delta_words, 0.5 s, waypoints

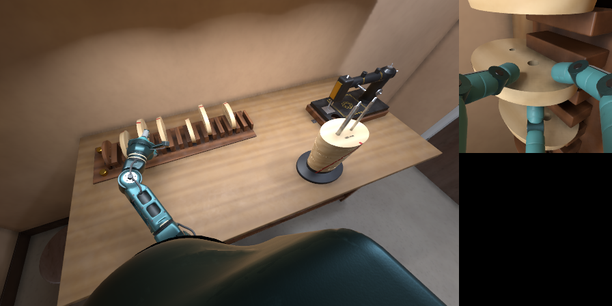R -352 598 488, -27 57 78, -28 73 -63, 36, tips 0 -26 153, 23 13 153, -23 13 152. Base. Head -36 54. Camera 695, 0 81 59, 100 0 0

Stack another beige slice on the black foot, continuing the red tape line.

R right 1 ccw 1 close 18t500510500i491495500m508496500 B500500500
